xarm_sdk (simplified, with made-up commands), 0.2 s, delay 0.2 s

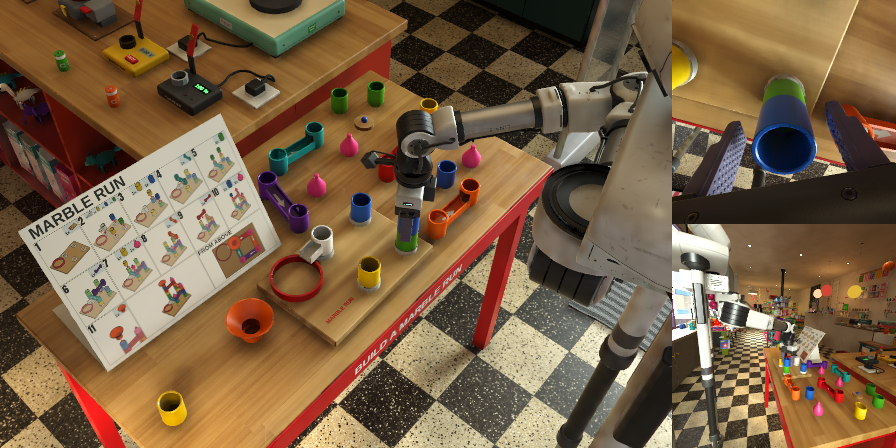R 555 -221 99, -1 0 -100, 29 -96 0, 68. Base. Camera 239 679 1145, 31 -59 -74, -89 -46 0
arm.set_servo_cartesian([554.9, -221.3, 99.0, 179.9, 0.5, 17.1])
arm.set_gripper_position(524)
base.move(0.0, 0.0, 0.0)

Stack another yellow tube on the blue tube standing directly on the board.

arm.set_servo_cartesian([556.7, -215.8, 138.9, 180.0, 0.0, 17.1])
base.move(-0.2, -0.2, 0.0)
